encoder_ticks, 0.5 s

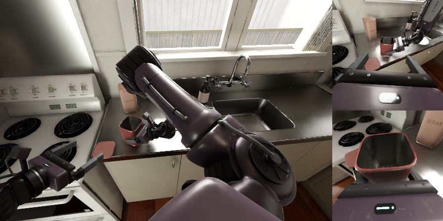R joints 107 8 146 110 73 -47 -53, 525 -323 45, 84 22 -50, 25 -97 0, 94. L joints 70 44 -80 116 -25 -2 -105, 470 -97 208, 24 -89 -38, -97 -26 0, 110. Torso joints 775. Camera 109 -67 601, 47 -59 -66, -78 -63 0
3266,2139,3715,3298,2884,1516,1443,94,2846,2550,1140,3371,1761,2025,853,110,775

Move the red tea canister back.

3298,2165,3664,3296,2849,1514,1526,70,2847,2550,1140,3371,1760,2025,854,110,774
